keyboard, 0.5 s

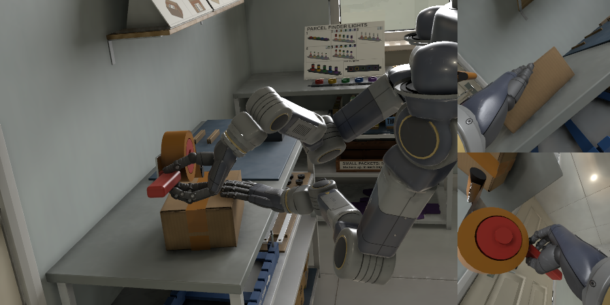R -157 399 1014, -100 3 -1, 3 100 -6, 16, tips 15 30 124, 30 61 125, 5 60 125, -12 59 121, -27 58 109. L -17 630 1292, -56 77 32, 65 64 -40, 30, tips 55 -104 74, 27 -144 97, 5 -153 102, -17 -145 97, -40 -122 85. Base. Camera 668, -4 33 94, 99 11 0

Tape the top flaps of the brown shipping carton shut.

R> d9 r71 w94 k16 j3 x15 thumb 1 2 0 index 0 1 0 L> w1 index 1 -2 -2 little 0 -1 0
